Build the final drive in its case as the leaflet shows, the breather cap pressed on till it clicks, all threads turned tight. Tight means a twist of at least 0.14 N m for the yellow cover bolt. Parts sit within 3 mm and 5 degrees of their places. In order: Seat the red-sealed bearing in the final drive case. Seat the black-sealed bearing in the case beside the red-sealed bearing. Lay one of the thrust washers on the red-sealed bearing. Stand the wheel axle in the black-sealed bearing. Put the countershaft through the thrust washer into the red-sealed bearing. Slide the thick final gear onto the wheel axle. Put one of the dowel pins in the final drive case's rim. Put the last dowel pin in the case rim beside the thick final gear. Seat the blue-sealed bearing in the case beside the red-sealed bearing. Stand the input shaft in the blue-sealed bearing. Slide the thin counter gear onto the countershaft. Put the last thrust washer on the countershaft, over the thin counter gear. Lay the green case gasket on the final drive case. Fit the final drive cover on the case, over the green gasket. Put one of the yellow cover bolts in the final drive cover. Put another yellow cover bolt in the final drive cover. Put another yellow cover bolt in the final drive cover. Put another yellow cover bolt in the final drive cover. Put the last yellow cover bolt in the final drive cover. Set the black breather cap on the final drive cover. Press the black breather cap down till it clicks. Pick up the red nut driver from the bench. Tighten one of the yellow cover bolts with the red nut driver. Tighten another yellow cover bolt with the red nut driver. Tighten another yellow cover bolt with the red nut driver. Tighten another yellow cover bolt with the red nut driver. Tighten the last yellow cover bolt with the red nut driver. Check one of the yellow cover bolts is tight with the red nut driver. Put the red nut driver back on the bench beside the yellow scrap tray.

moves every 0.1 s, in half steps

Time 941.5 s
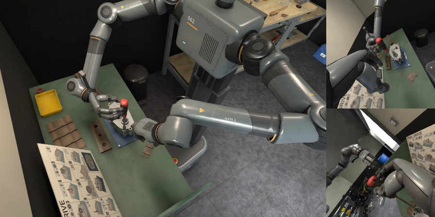C555 R475668364600500503503500400025t517525624i525566625m506567625r486566621e456628457 L505663328500600501579501438058t517490624i527416624m506416624r487460567e609597308

R500500500t500507499i499492499m500494499r500496500
Rt500506500i499493500m500494500r500496500
Rt500504500r500496500
Rt500504500i499494500m500495500r500496500
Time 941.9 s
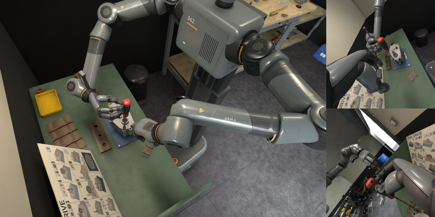C555 R475668364600500503503500400010t517532624i524557625m506560625r486561621e456628457 L505663328500600501579501438058t517490624i527416624m506416624r487460567e609597308

Rt500505500i499494500m500494500r500496500
Rt500505500m500494500r500496500
Rt500505500i500497499m500494500r500496500
Rt500506500r500496500
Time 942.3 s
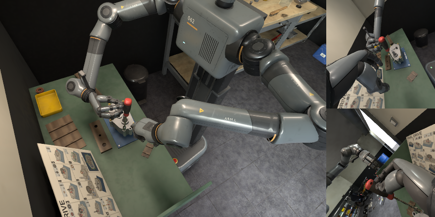C555 R475668364600500503503500400000t517537624i524551625m506554625r487557621e456628457 L505663328500600501579501438058t517490624i527416624m506416624r487460567e609597308

Rt500503499i500498499m500498499r500495500
Rt501507497i500494498m500498498r501493500
Rt501507497i500495498m500497498r500495500
Rm500497499
